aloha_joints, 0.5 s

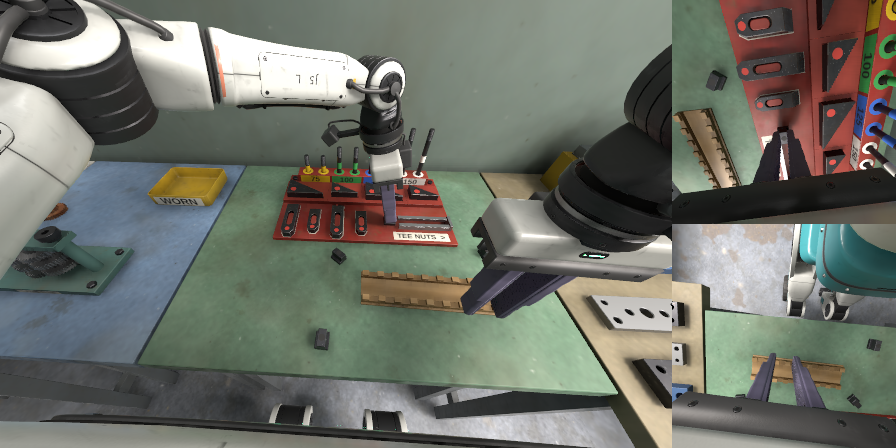R joints 136 53 -113 137 -60 82 80, 280 -190 97, 0 0 -100, 6 100 0, 30. L joints 108 0 -110 67 -58 67 -30, 501 -96 42, 0 -24 -97, 100 0 0, 12. Torso joints 275. Base. Head 3 48. Camera 149 4 392, 67 3 -74, 5 -100 0
[1.889, -0.008, -1.923, 1.173, -1.009, 1.172, -0.525, 0.10, 2.376, 0.920, -1.970, 2.399, -1.056, 1.424, 1.400, 0.23, 0.275, 0.000, 0.000, 0.000, 0.051, 0.836]

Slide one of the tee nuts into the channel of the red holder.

[1.881, -0.025, -1.923, 1.157, -1.012, 1.170, -0.526, 0.00, 2.376, 0.920, -1.970, 2.399, -1.056, 1.424, 1.401, 0.23, 0.275, 0.000, 0.000, 0.000, 0.049, 0.836]
